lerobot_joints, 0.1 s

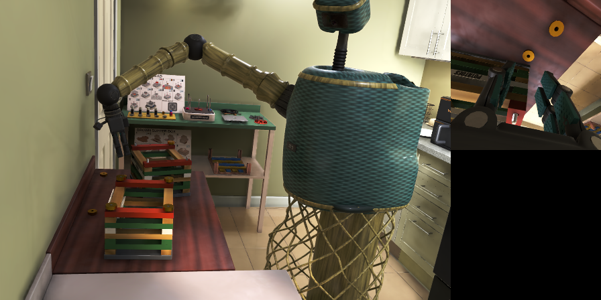R joints 125 48 37 93 121 77 30, 732 -409 126, -24 2 -97, -6 -100 0, 46. Torso joints 674. Base. Camera 990 1166 626, -40 -87 -29, -92 39 9
{"j1.pos": 124.6, "j2.pos": 48.2, "j3.pos": 36.7, "j4.pos": 93.0, "j5.pos": 120.9, "j6.pos": 76.7, "j7.pos": 29.8, "grip.pos": 41, "t1.pos": 674.5, "forward.pos": 0.0, "left.pos": 0.0, "turn_left.pos": 0.0}

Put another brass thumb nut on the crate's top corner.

{"j1.pos": 123.2, "j2.pos": 48.0, "j3.pos": 36.5, "j4.pos": 92.8, "j5.pos": 120.5, "j6.pos": 75.4, "j7.pos": 29.7, "grip.pos": 41, "t1.pos": 674.6, "forward.pos": 0.0, "left.pos": 0.0, "turn_left.pos": 0.0}
